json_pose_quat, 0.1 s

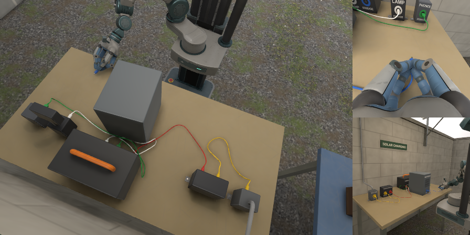R 448 -385 58, 86 -14 -49, -41 -78 -48, 0, tips 0 -6 160, 11 0 161, 0 13 156, -14 0 156. Base. Camera 930 205 922, -42 -10 -90, -41 91 9
{"arm": {"position": [0.448, -0.385, 0.058], "rotation": [0.105, -0.802, 0.318, -0.494], "gripper": 0.000, "thumb": [0.000, -0.006, 0.160], "index": [0.011, 0.000, 0.161], "middle": [0.000, 0.013, 0.156], "ring": [-0.014, 0.000, 0.156]}, "base": [0.000, 0.000, 0.000]}

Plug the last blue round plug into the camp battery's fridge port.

{"arm": {"position": [0.432, -0.409, 0.057], "rotation": [0.047, -0.778, 0.375, -0.502], "thumb": [0.000, 0.004, 0.155], "index": [-0.005, 0.000, 0.153], "middle": [0.000, 0.009, 0.154], "ring": [-0.009, 0.000, 0.154]}}
